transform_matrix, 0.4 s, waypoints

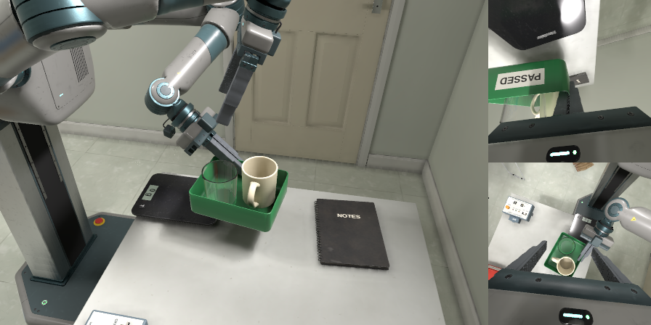R 593 -201 343, -37 -8 -93, -19 98 0, 115. L 614 -120 120, 77 -12 -62, 16 99 2, 3. Camera 754 -859 700, -15 79 -60, 98 19 0
right matrix: -0.908 -0.194 -0.372 0.593 -0.179 0.981 -0.076 -0.201 0.379 -0.002 -0.925 0.343; gripper: 0.115
left matrix: -0.612 0.165 0.773 0.614 0.115 0.986 -0.120 -0.120 -0.783 0.015 -0.622 0.120; gripper: 0.003

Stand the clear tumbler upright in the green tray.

right matrix: -0.908 -0.194 -0.372 0.593 -0.179 0.981 -0.076 -0.201 0.380 -0.002 -0.925 0.343
left matrix: -0.618 0.012 0.786 0.657 0.007 1.000 -0.009 -0.117 -0.786 0.000 -0.618 0.061; gripper: 0.000
